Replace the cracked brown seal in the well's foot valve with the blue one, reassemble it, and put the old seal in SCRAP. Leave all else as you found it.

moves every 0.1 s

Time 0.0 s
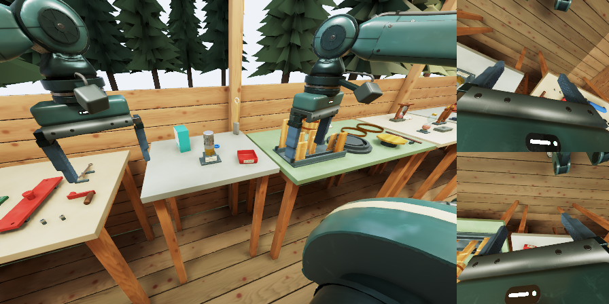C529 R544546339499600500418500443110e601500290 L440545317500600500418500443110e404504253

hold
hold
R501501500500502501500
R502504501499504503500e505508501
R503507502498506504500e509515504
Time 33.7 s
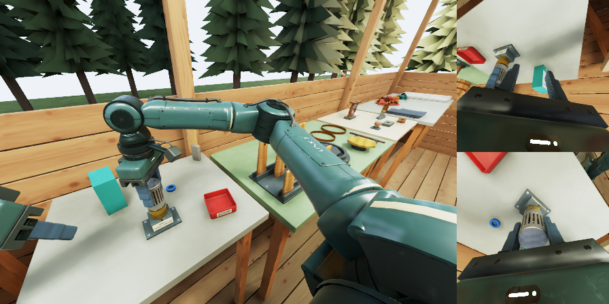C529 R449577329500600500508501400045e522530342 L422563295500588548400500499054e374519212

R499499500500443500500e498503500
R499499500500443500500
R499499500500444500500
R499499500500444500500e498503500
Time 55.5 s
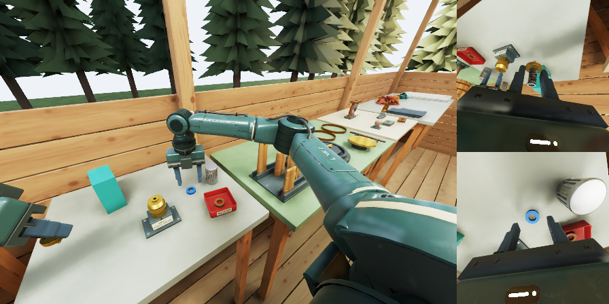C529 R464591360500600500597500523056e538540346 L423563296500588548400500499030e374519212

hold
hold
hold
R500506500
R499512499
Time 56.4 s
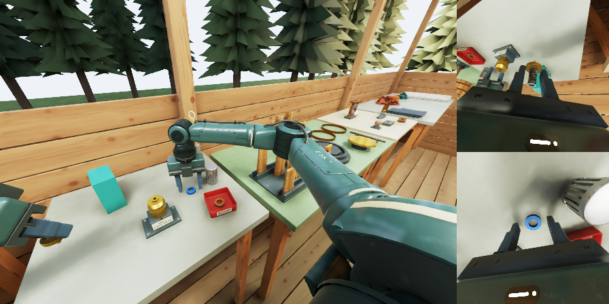C529 R464599360500600500597500523056e538544346 L423563296500588548400500499030e374519212

R500506500
R500502500
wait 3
R500500500500500500467
hold
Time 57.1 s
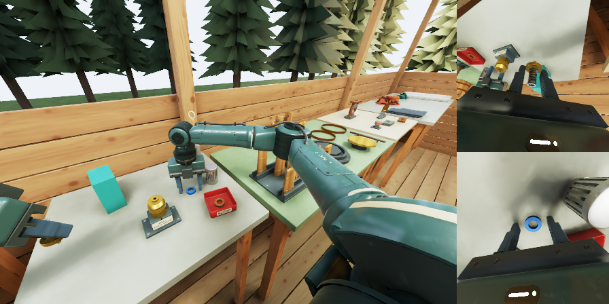C529 R464600360500600500597500523052e538545346 L423563296500588548400500499030e374519212

hold
hold
hold
hold
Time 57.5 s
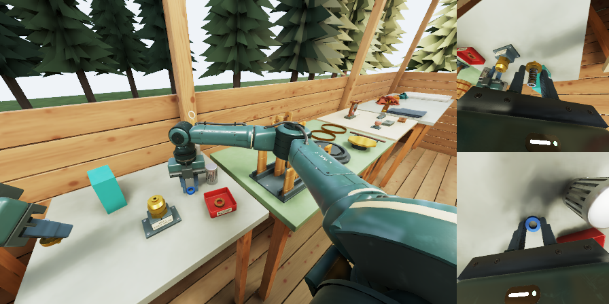C529 R464600360500600500597500523028e538544346 L423563296500588548400500499030e374519212

hold
hold
hold
R500494500
R500488500
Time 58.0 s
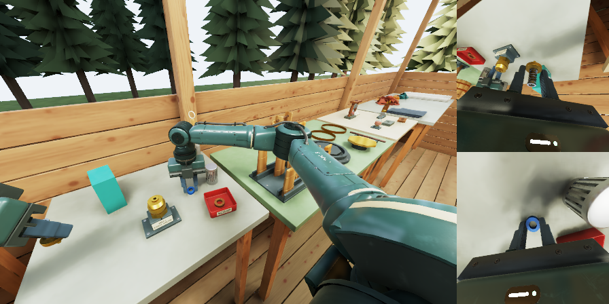C529 R464600360500600500597500523026e538544346 L423563296500588548400500499030e374519212

R499479498500499500500
R498474495500497500500
R493471488500491500500
R489471479500484500500e490483498
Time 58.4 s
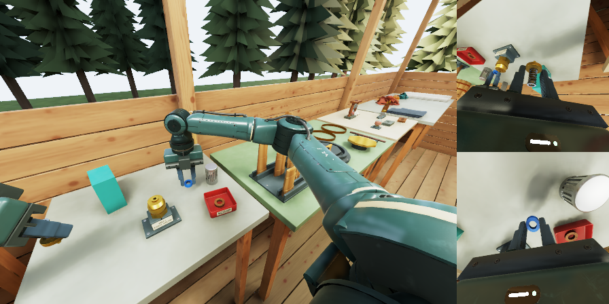C529 R462589357500600500596500529026e537540346 L422563296500588548400500499030e374519212

R484469469500477500500
R480466463500473499500
R479466461500472500500
R480470463500473500500
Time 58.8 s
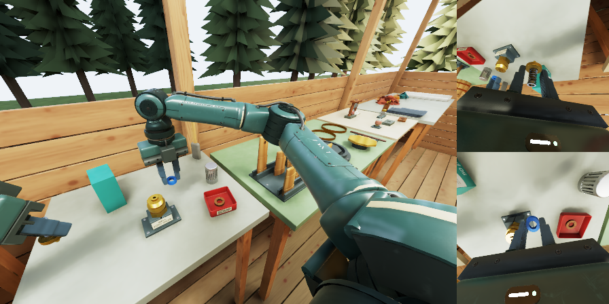C529 R454574342500600500578500563026e529532344 L423562296500588548400500499030e374519212

R483478469500477500500
R486487475500482500500
R491502483500487500500
R494513490499492500500
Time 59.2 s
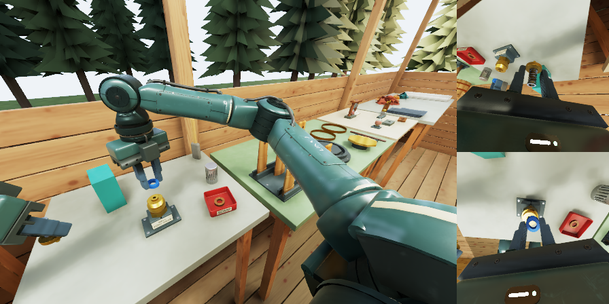C529 R448568331500600501557499582026e521529342 L423562296500588548400500499030e374519212

R497517496
R499514499500499500500
R500508500
Re502499501
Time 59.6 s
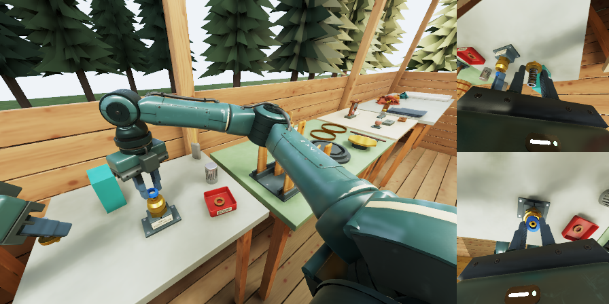C529 R447574330500600500555500584026e520532342 L423562296500588548400500499030e374519212

hold
hold
hold
hold
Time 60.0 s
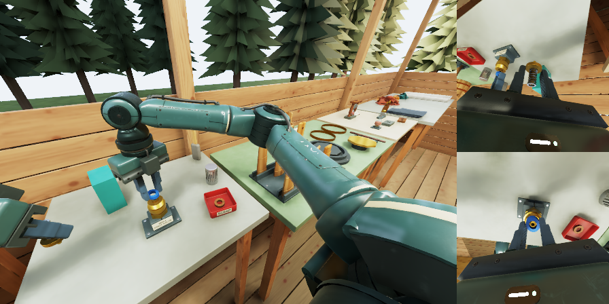C529 R447575330500600500555500584026e521533342 L423563296500588548400500499030e374519212

hold
R501501497505500497500
R502503495509500494500
R502504494511500493500
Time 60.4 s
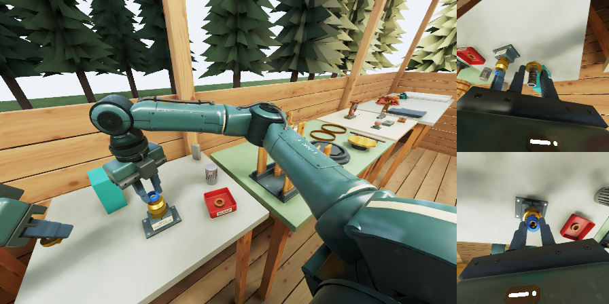C529 R448576329506599509554490583026e518532341 L423563296500588548400500499030e374519212

R501505497510500494500e488487493
R501504498506500496500e492486494
R501503499e498490497
R502503501
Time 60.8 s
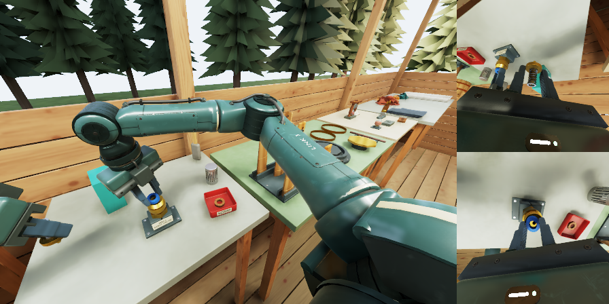C529 R448577328510598516554481582026e515526339 L423563296500588548400500499030e374519212

R503503504
R504503506
R505503508500500500510
R505503507499500500508
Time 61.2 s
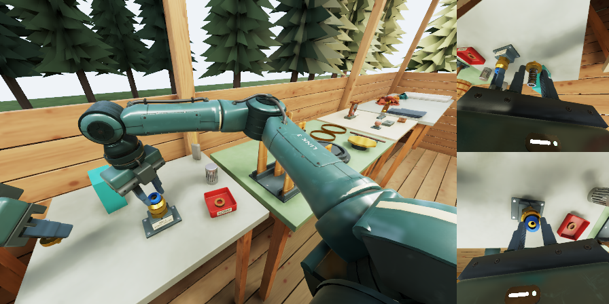C529 R449577329509598515554482582030e517527340 L423563296500588548400500499030e374519213

R504502506498501501500
R503502505495501503500
R503502505493500504500
R502502504492500505500
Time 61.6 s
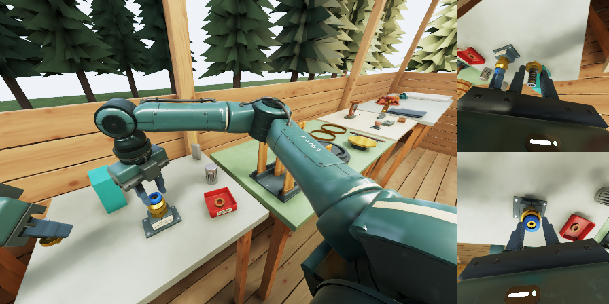C529 R449577330504600506554493584035e520529341 L423563296500588548400500499030e374519213

R502501503493501505506
R501501501496501503500
R498500498
hold
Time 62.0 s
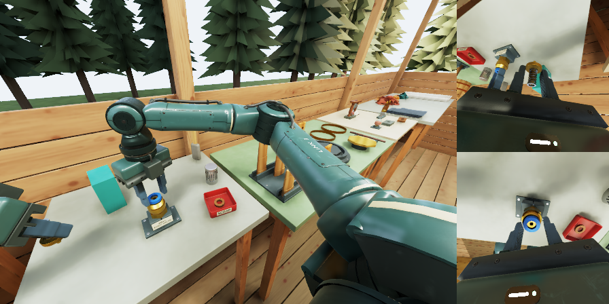C529 R449578329500600500555500584041e523531342 L423563296500588548400500499030e374519212

R499499499500500500500
hold
hold
R500495500
R500490499500500500477
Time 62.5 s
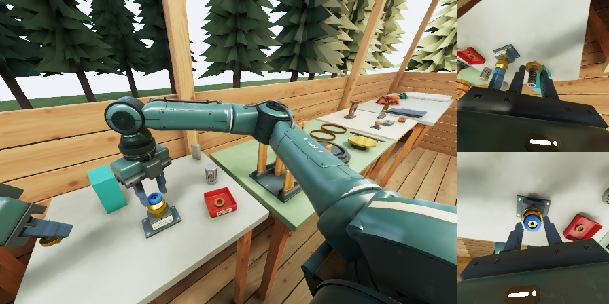C529 R449577329500600500555500583041e523531342 L423563296500588548400500499030e374519212

R500492499
hold
R500500500
hold
